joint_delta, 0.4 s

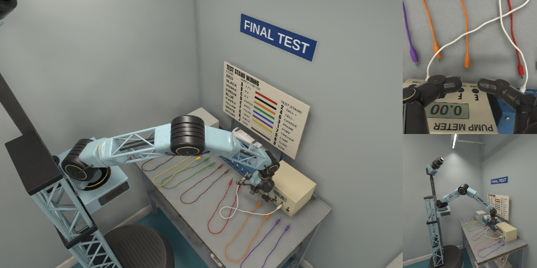R joints 54 61 26 82 -28 44 -113, 686 -461 98, 4 5 -100, -6 100 5, 24, tips 0 -25 158, 30 123 158, 0 22 160, -30 123 159. Torso joints 630. Camera -34 -910 1326, 45 56 -69, 76 -65 -4

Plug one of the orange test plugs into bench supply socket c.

R488521471518473450510494t500503499i500500501m500496499r500501499
